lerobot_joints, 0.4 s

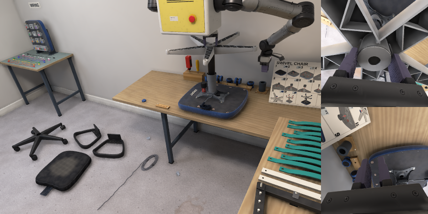R joints 60 54 -110 98 61 -51 -33, 396 -330 899, -1 0 -100, -100 -2 1, 18. L joints 67 17 -98 130 64 -92 132, 266 1 1103, -2 -1 -100, 31 -95 0, 65. Torso joints 564. Base. Camera -1225 -672 1640, 67 53 -52, 55 -82 -14
{"right_j1.pos": 59.8, "right_j2.pos": 54.0, "right_j3.pos": -109.9, "right_j4.pos": 97.7, "right_j5.pos": 60.6, "right_j6.pos": -51.1, "right_j7.pos": -33.4, "right_grip.pos": 19, "left_j1.pos": 66.8, "left_j2.pos": 16.5, "left_j3.pos": -98.3, "left_j4.pos": 129.6, "left_j5.pos": 64.2, "left_j6.pos": -92.4, "left_j7.pos": 131.9, "left_grip.pos": 69, "t1.pos": 563.7, "forward.pos": 0.0, "left.pos": 0.0, "turn_left.pos": 0.0}

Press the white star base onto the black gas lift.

{"right_j1.pos": 59.7, "right_j2.pos": 53.9, "right_j3.pos": -110.0, "right_j4.pos": 97.5, "right_j5.pos": 60.6, "right_j6.pos": -51.0, "right_j7.pos": -33.4, "right_grip.pos": 19, "left_j1.pos": 66.7, "left_j2.pos": 16.5, "left_j3.pos": -98.3, "left_j4.pos": 129.5, "left_j5.pos": 64.1, "left_j6.pos": -92.4, "left_j7.pos": 131.9, "left_grip.pos": 82, "t1.pos": 564.0, "forward.pos": -0.1, "left.pos": 0.2, "turn_left.pos": 0.0}
